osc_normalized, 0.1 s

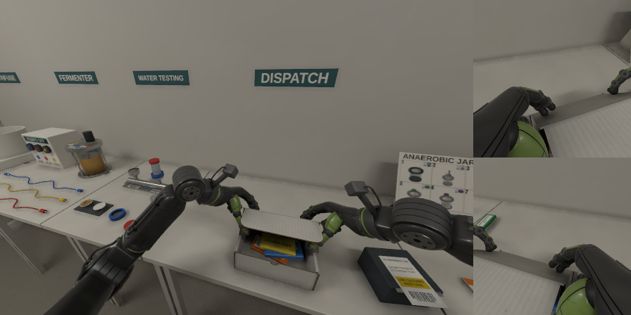R 466 -83 965, -11 60 -79, 99 5 -10, 79, tips 14 -1 124, 24 93 125, 6 94 125, -10 40 66, -22 39 59. L 466 79 966, -10 -60 -79, -99 5 9, 80, tips 15 2 124, 24 -93 125, 6 -92 125, -10 -40 66, -22 -39 60. Base. Camera 111 24 1340, 87 24 -44, 27 -96 0

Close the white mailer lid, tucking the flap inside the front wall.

[0.001, -0.015, 0.000, 0.006, -0.018, 0.069, -0.71, 0.001, -0.014, -0.005, -0.002, 0.016, 0.000, 0.000, 0.012, 0.000, 0.000, 0.000, 0.000, 0.000, 0.000, 0.000, 0.000, 0.013, 0.004, -0.004, 0.000, -0.051, -0.66, 0.000, 0.000, 0.000, 0.000, 0.000, 0.000, 0.000, -0.006, 0.004, 0.000, 0.000, 0.000, 0.000, 0.000, 0.000, 0.000, 0.000, 0.000]
